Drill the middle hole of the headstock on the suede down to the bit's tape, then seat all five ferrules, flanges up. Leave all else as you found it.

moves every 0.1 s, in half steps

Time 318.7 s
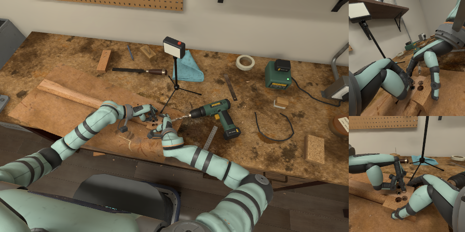C563 R469682336436571529541499591067t513498605i517578606m502578606e550644264 L468678340550586489428534440000t518463568i515462604m505463562e371665291

L505502496522500517500i499494502
L504504497522500517500
L504504497521500516500
L503504499515500511500i498492502
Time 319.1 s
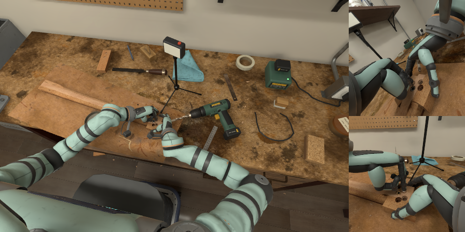C563 R469682336436571529541499591067t513498605i517578606m502578606e550644264 L468678340540592502424534445000t518463568i515462604m505463562e373665291

hold
hold
L502510501
L502514501
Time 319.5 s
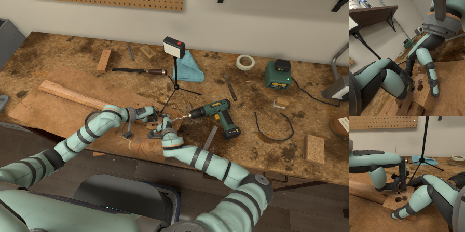C563 R469682336436571529541499591067t513499605i517578606m502578606e550644264 L469678340537593506423535447000t518463568i515462604m505463562e373665290

L502514501
Li498491502
hold
hold
L502518501
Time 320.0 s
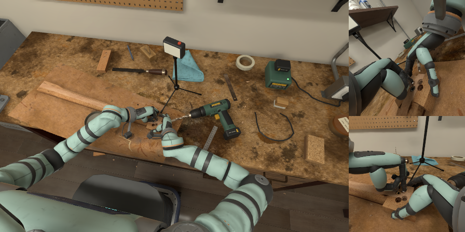C563 R469682336436571529541499591067t513499605i518578606m502578606e550644264 L468678340538592506423535447000t518463568i515461604m505463562e373665290

Rt502525500m501490499 L502522501i498490503
hold
Li498490502
L503524502i498490502
hold
Li498489502
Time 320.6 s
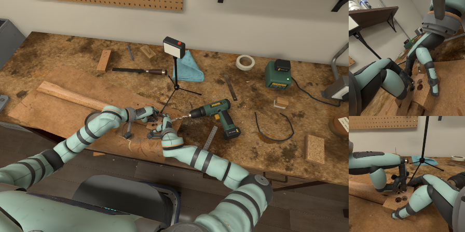C563 R469682336436571529541499591067t512499605i518578606m503579606e550644264 L468678340538592507423536447000t518463568i515461604m505463562e373666290

L508522498e512508491
L510520494
L510520494498500503500i497488503
L509518496
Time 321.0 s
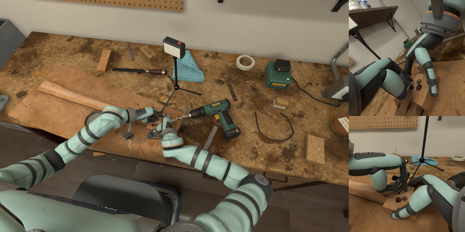C563 R469682336436571529541499591067t512499605i517578606m503579606e551644264 L469679340538592506423535446000t518463568i514460605m505463562e374666289

Li498490502
Li498493501
Li499495500
L501504498i499497500
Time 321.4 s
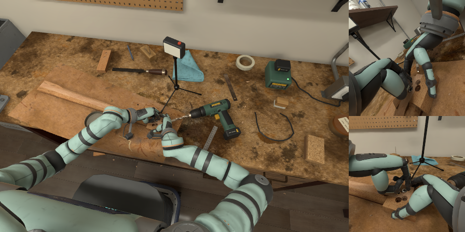C563 R469682336436571529541500591067t512499605i517578606m503579606e551644264 L469679340538592506423535446000t518463568i513452606m505463562e374667289

L501492498i499498500
L501480498501500503500i499500500
L499470497504500505500i500504500
L496476495506500506500i501507499
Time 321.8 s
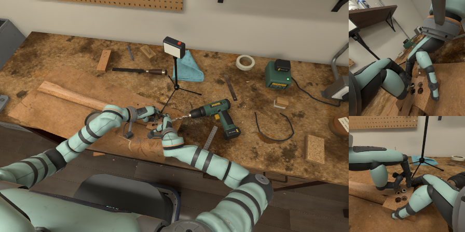C563 R469682336436571529541499591067t513499605i518578606m503578606e551644264 L469676340535593507422533447000t518463568i513452606m505463562e375666291

L493486496504500505500
L495492497i501505499
L497496498502500501500i501503499
hold
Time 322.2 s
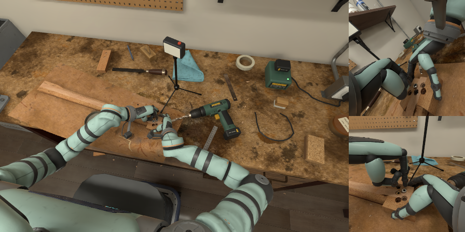C563 R469682336436571530541499591067t513499605i518578606m503578606e551644264 L468674340533594509421533448000t518463568i514459605m505463562e375666291

hold
hold
L497504498
L496510500
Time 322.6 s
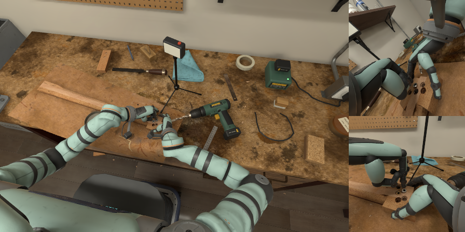C563 R469682336436571530541499591067t513499605i518578606m503578606e550644264 L468675340533594510421533448000t518463568i515461604m505463562e374666291

L496512500
L497510498
L499506497
L499504497
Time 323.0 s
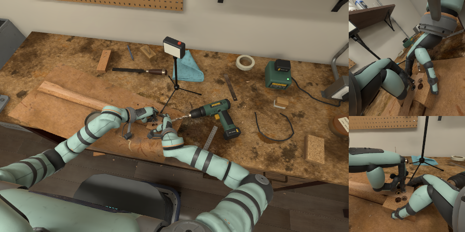C563 R469682336436571530541499591067t513499605i518578606m503578606e550644264 L468678340533594509421533448000t518463568i515461604m505463562e374666290

L498502499
hold
Li499498501
hold
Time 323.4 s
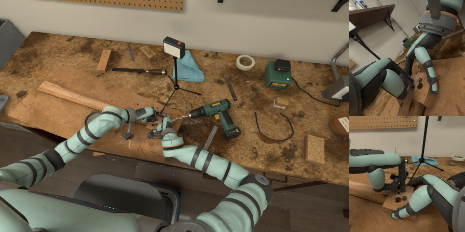C563 R469682336436571530541499591067t513499605i518578606m503578606e550644264 L468678340533594510421533448000t518463568i515461604m505463562e373666290

Li499498501
L498504499
L498508499
hold
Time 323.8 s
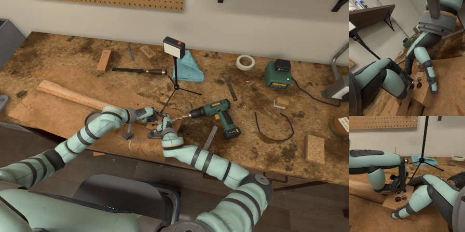C563 R469682336436571529541500591067t513499605i517578606m503578606e550644264 L468679340533594510421533448000t518463568i514459605m505463562e373666290

Li499499500
Rt500525500i499481500m502490499
hold
Li499498501
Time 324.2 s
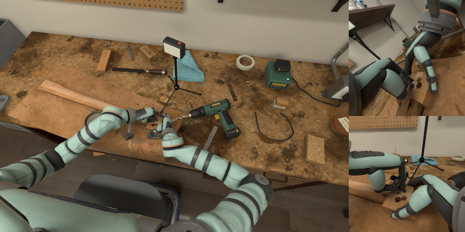C563 R469682336436571530541499591067t513498605i517578606m503578606e550644264 L468679340533594510422533448000t518463568i514460605m505463562e373666290

L498504499
L498508499i499499500
hold
L500510500
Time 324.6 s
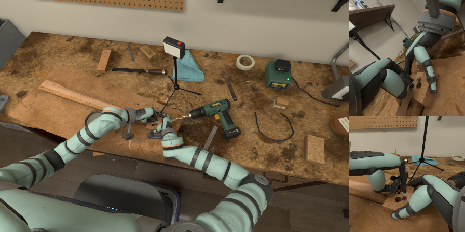C563 R469682336436571530541499591067t512499605i516578606m504578606e550644264 L468679340534594510422534448000t518463568i514458605m505463562e373666289

L500510500i499498501
hold
Li499498501
L498512499i499500500
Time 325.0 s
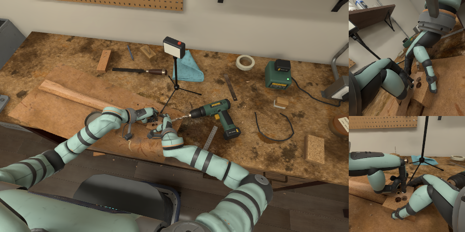C563 R469682336436571530541500591067t512499605i516578606m504578606e550644264 L468679340534594510422534448000t518463568i514458605m505463562e373666289

L498516499i500501500
Li500502499
hold
hold
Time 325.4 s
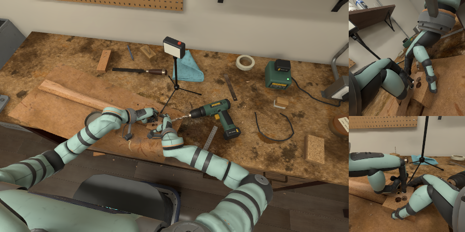C563 R469682336436571529541500591067t512499605i516578606m504578606e550644264 L468679340534594510422534448000t518463568i514458605m505463562e373666289

L499518502i500503499
L499522502
Li499500500
Li500502500
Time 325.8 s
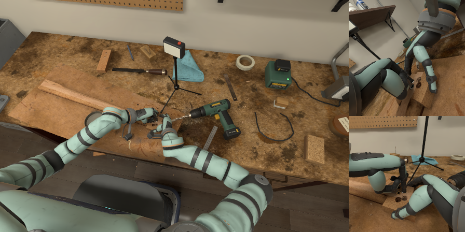C563 R469682336436571529541500591067t512499605i516578606m504579606e550644264 L468679340534593510422534448000t518463568i514459605m505463562e373666289

Ri502480500m500490499 L497522501
Li500503499
hold
Li500502499
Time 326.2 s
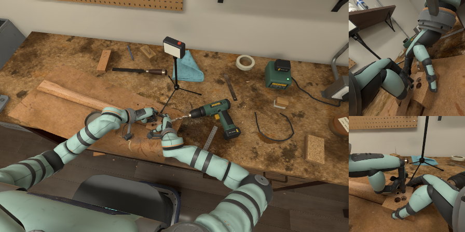C563 R469682336436571530541499591067t512499605i518578606m504579606e550644264 L467679340535593510422535448000t518463568i514460605m505463562e373666289

L500522500i500501500
Li500502499
L502520501
L501518498
L501516498i500504499
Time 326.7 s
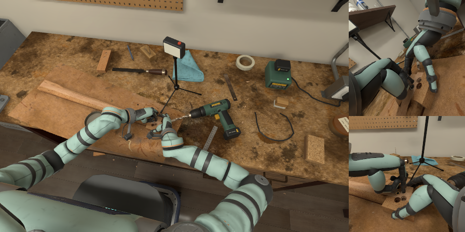C563 R469682336436571530541499591067t512499605i518578606m504578606e550644264 L467679340534593510422534448000t518463568i514459605m505463562e373666289

Li500503499
L501514498i500504499
L501512498i500503499
L501510498
Rt502525500i499481500m499490499 L502508497i500502499
L502506497
L500504496i500501500
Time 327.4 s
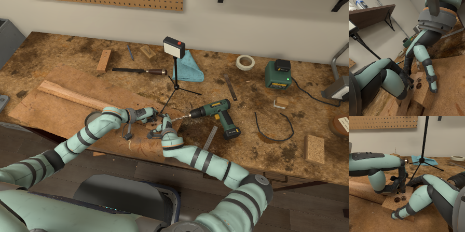C563 R469682336436571530541499591067t513498605i518578606m504578605e550644264 L467679340534594510422534448000t518463568i515461604m505463562e373666290

L500498496
L499490497
L494472499
L484452500i500499500
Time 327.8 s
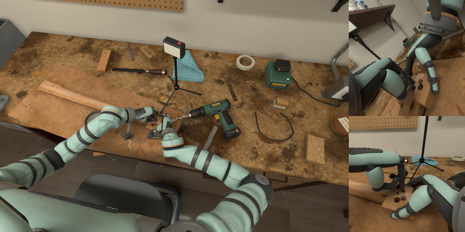C563 R469682336436571530541499591067t513498605i518578606m503578605e551644264 L467676340533594510421533447000t518463568i515461604m505463562e373666291

L463444500
L444442501
L456462501
L484484500i500499500
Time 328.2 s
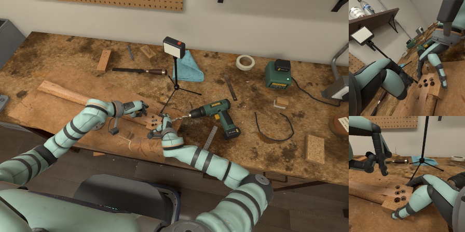C563 R469682336436571530541499591067t512498605i518578606m503578605e551644264 L458666340533594510421533448000t518463568i515462604m505463562e366663294

L498496499
Li500499500
Li499498501
hold
hold
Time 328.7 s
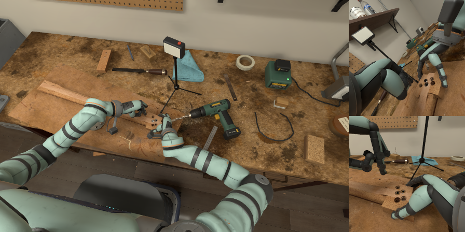C563 R469682336436571530541499591067t512498605i518578606m503578605e551644264 L458665340533594510421533448000t518463568i515461604m505463562e366662294

Lt500500504i499494502
Lt499504519i498480504
Lt497521534i498464502
Lt495541531i499459498
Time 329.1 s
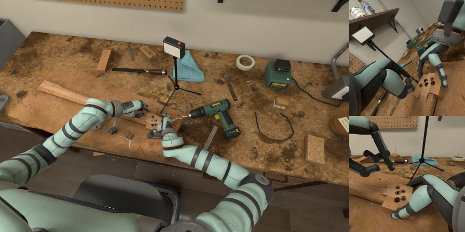C563 R469682336436571530541499591067t513498605i518578606m503578605e551644264 L458665340533594510421533448011t516473595i512435608m505463562e366662294

Rt503525500 Lt496539517i500469496
Lt498528502
Lt500514497
hold
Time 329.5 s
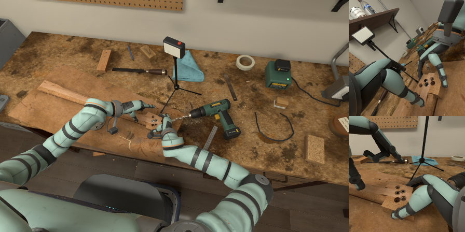C563 R469682336436571529541499591067t513498605i518578606m503578605e551644264 L458665340533594510421533448058t513509604i513413604m505463562e366662294

Lt500503499
L489498499499500502500t500493501i500504501e498502495
L462502502494496503500t500486501i500510501e478500490
L438506504491490504500t500485501i500512501
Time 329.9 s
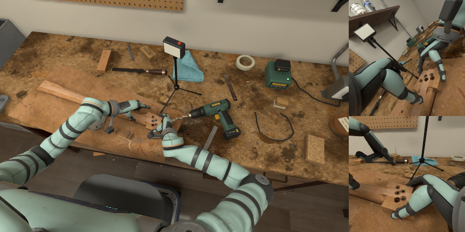C563 R469682336436571529541499591067t513498605i518578606m503578605e551644264 L452666341531595507422530445046t513500605i513421606m505463562e364662293

L428508506490490506500t500488500i500509499
L426508505489490508500t500488500i500508499
L427508507489490508500t500487500i500510500
L428508506490490506500t500488500i500512500
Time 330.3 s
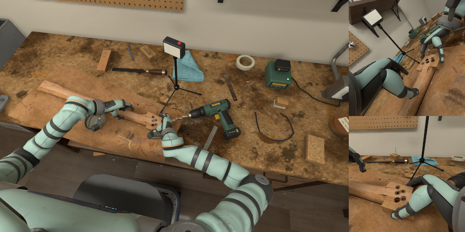C563 R469682336436571529541499591067t513498605i518578606m503578605e551644264 L436669342527596502426522437025t513485605i513433605m505463562e352660290

L428508506490490506500t500491500i500512500
L428508506489490508500t500491500i500511500e456484484
L431508505489490508500t500493498i501510498
R501498498 L435508505490490506500t500501500i500501500
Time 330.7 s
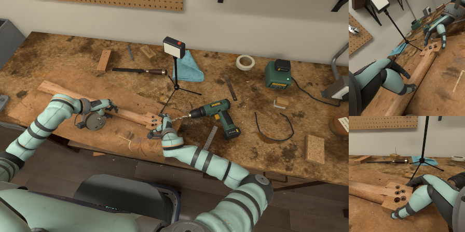C563 R469682336436571529541499591067t513498605i518578606m503578605e551644264 L420671343522597496430513430008t513475604i513446605m505464562e341656286

L441508503492492507500t500499500i500501500
L448508503493494505500t502479493i503521492m500500499
L452510503493494505500t500499500i500502500m500500501
L457510503494494506500t501488496i502511496m500500499
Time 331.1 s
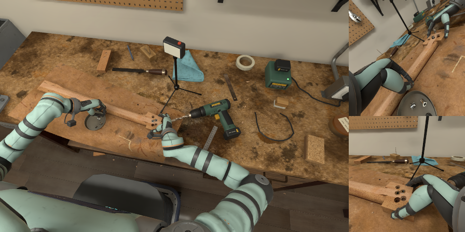C563 R469682336436571529541499591067t513498605i518578606m503578605e551644264 L408674344519598491434506426000t514468602i514454603m505464562e334652282

L460510503495494504500t499508502i499490503m500500501e485494485
L462510502494494503500t499507502i499492502
L462510502494494503500
L469508501495494504500
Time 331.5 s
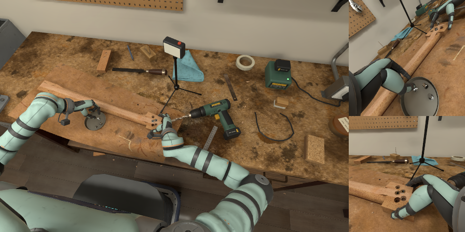C563 R469682336436571529541499591067t513498605i518578606m503578605e551644264 L400676345517598487437501422006t513474604i513447605m505463563e330650279

L484504500
hold
hold
hold
hold
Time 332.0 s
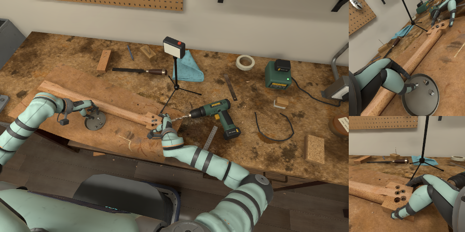C563 R469682336436571529541499591067t513498605i518578606m503578605e551644264 L398677345516598487438500422007t513475604i513447605m505463563e329649279

L501508498500506500500
L501520498500510500500
L501522498500508500500
L502518497500506500500
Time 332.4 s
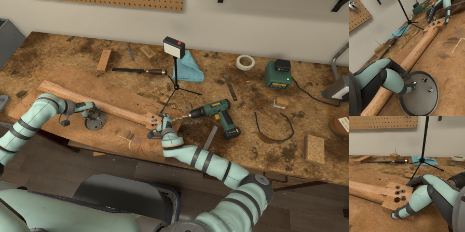C563 R469682336436571529541499591067t513498605i518578606m503578605e551644264 L398681345516598486433500425007t513475604i513447605m505463563e330650278

L502512497
L501510498
L501508498
L501506498
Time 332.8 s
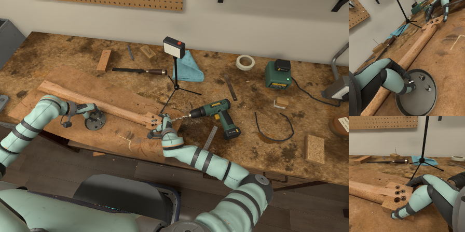C563 R469682336436571529541499591067t513498605i518578606m503578605e551644264 L398684345516598486433500426007t513475604i513447605m505463563e331651278

Rt501525500i498481500m501491500 L501502498
hold
hold
Lt500495500i500503500
hold
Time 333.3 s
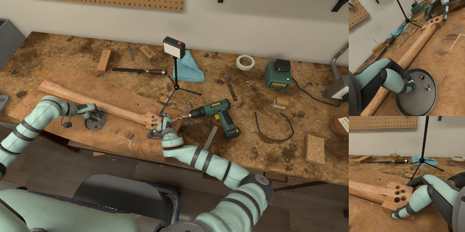C563 R469682336436571530541499591067t513498605i518578606m504578606e551644264 L398685345516598486433500426004t513473604i513448605m505463563e331652277

L501498498t500495500i500503500
Lt500496500i500503500
Lt500496500i500504500
Li500502500
Lt500499499i500501499m500500499
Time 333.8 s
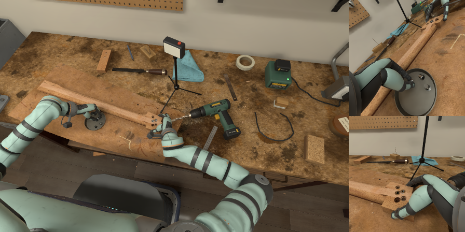C563 R469682336436571530541499591067t513498605i518578606m504578606e551644264 L398685345516598486433500426000t513469605i513451606m505463563e331652277

Lm500500498
hold
Lt500498500i500501500m500500498
hold
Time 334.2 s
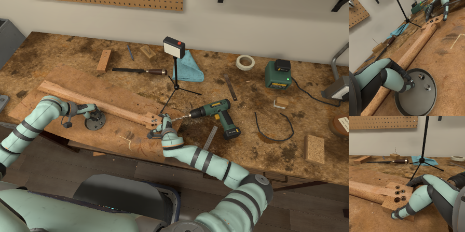C563 R469682336436571530541499591067t513498605i518578606m504578606e551644264 L398685345516598486433500426000t513470604i513451605m505463561e331652277

hold
hold
L501500498
hold
L501502498
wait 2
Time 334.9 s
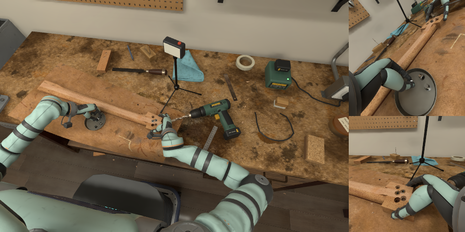C563 R469682336436571530541499591067t513498605i518578606m504578606e551644264 L398685345516598486433500426000t513469605i513450605m505463560e331652277

L501500498
L501496498
L499490497
L499484497
L501480498t500498499i500502499
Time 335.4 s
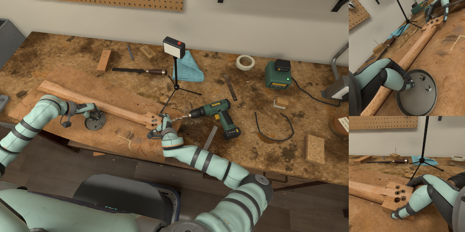C563 R469682336436571530541499591067t513498605i518578606m504578606e551644264 L398683345516598486433500426000t513469605i513450605m505463560e331651278

L501478498e500498504
L501478498i500502500
L501478498
hold
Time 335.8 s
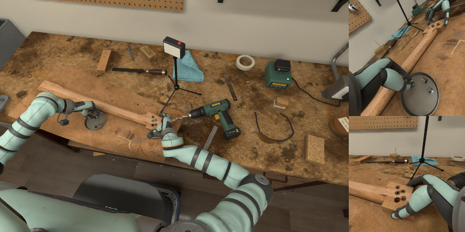C563 R469682336436571530541499591067t513498605i518578606m504578606e551644264 L398679345516598486433500426000t513469604i513451606m505463560e330650279

L501494498
hold
hold
L514486496509506500500
L526476494515514502500
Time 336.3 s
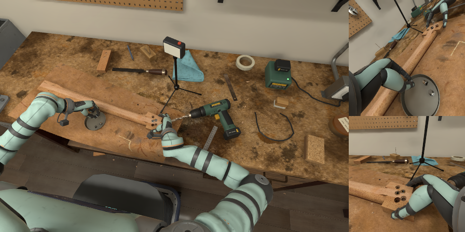C563 R469682336436571530541499591067t513498605i518578606m504578606e551644264 L399678345515598488431502427000t513469604i513451606m505463560e330650279

L533476494520518502500
L540478495524522502500
L542482494527524501500
Rt503525500m499490500 L542484494527522501500
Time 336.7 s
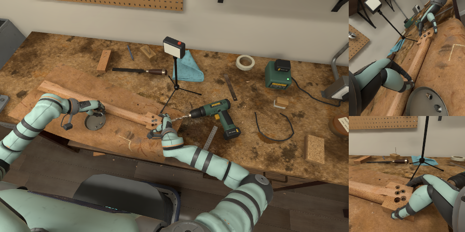C563 R469682336436571530541499591067t513498605i518578606m504578606e551644264 L409673345513599505419514442000t513469604i513451606m505463560e333651281

L542484494527522501500
L541488493527524501500e524520502
L541492493527524501500e526520499
L541494493527522501500
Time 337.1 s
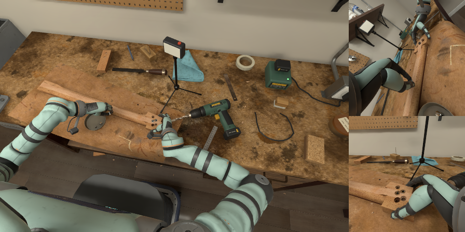C563 R469682336436571530541499591067t513498605i518578606m503578606e551644264 L418671344514596523410522461000t513469604i513451606m505463560e338655281

L542496494527522501500
L542498494526524503500
L540498495526524503500
L540500495527522501500
